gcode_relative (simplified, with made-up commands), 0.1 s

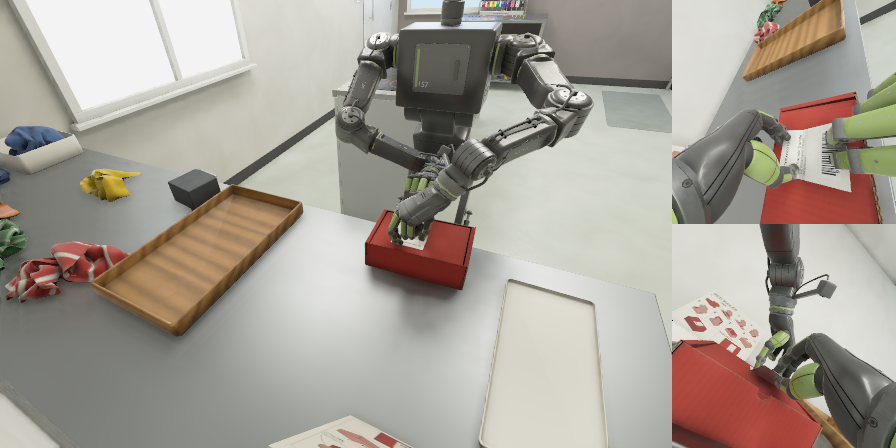R 539 89 962, 87 1 -49, 49 5 87, 0, tips 15 39 124, 23 55 125, 5 54 125, -10 43 56, -22 42 51. L 628 93 948, 1 -1 -100, -55 84 -1, 38, tips 16 -20 125, 24 -72 126, 7 -73 125, -10 -40 66, -21 -39 60. Base. Camera 1231 241 1450, -69 -40 -60, -46 89 -6

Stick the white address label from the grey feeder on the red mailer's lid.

T1 G91 G1 X0.0 Y-0.4 Z1.2 A0.0 B0.0 C0.0 S12.4
T1 M100 (thumb) -0.1 -6.3 -0.2
T1 M100 (index) 0.0 4.0 0.1
T1 M100 (middle) 0.0 4.4 0.0
T1 M100 (ring) 0.3 0.1 2.1
T1 M100 (little) -0.4 -0.5 2.4
T2 G91 G1 X0.0 Y0.0 Z0.0 A0.0 B0.0 C0.0 S19.7
T2 M100 (thumb) 0.1 1.2 0.0
